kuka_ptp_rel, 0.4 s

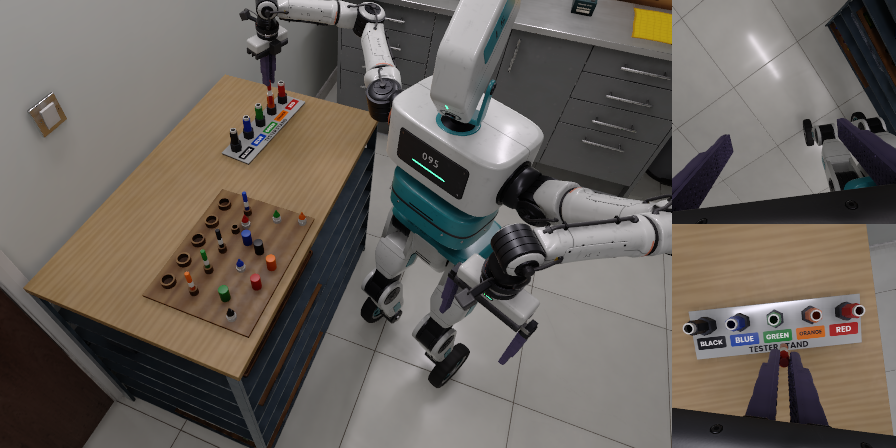R joints 75 131 -67 95 -84 96 -130, 110 -692 202, 1 -10 -99, -99 -10 0, 11. L joints -17 130 35 103 130 -93 32, 388 327 308, 0 0 -100, 0 -100 0, 128. Torso joints 383. Base. Camera 865 448 1129, -43 -46 -78, -74 67 1

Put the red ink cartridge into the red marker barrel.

R: PTP_REL {A1 1.05, A2 0.97, A3 -2.85, A4 -16.24, A5 -1.81, A6 -0.41, A7 -16.35}
R: GRIP(0.3)
L: PTP_REL {A1 0.02, A2 0.04, A3 0.03, A4 -0.10, A5 0.05, A6 -0.08, A7 -0.04}
